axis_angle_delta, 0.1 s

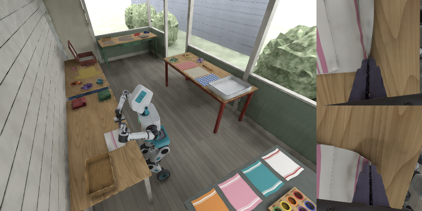R 369 -241 43, 8 4 -100, -98 -17 -9, 2. L 343 -1 44, 9 0 -100, -98 -17 -9, 3. Base. Camera 264 1223 1506, -21 -74 -64, -95 31 -5

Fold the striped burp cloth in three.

right position: 0.8 0.0 0.9; rotation: -0.84 0.53 0.04 0.1; gripper: 0.0
left position: 0.8 0.2 0.7; rotation: 0.90 -0.40 0.18 0.1; gripper: 0.6
base: 0.0 0.0 0.0
